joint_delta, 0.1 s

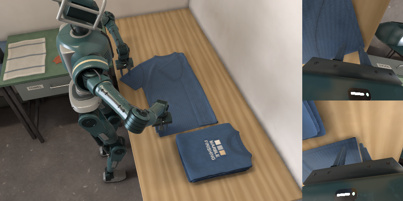R joints 86 65 -126 114 -110 55 -34, 347 -314 845, 0 -1 -100, -100 1 0, 40. L joints 40 54 -87 135 42 -85 -7, 230 177 847, 0 1 -100, -100 0 0, 38. Torso joints 477. Base. Camera 129 -1148 2114, 13 64 -76, 97 -23 -3

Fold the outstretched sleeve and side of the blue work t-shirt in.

R482489499486489485507500 L479491485487468513508500 B500500500
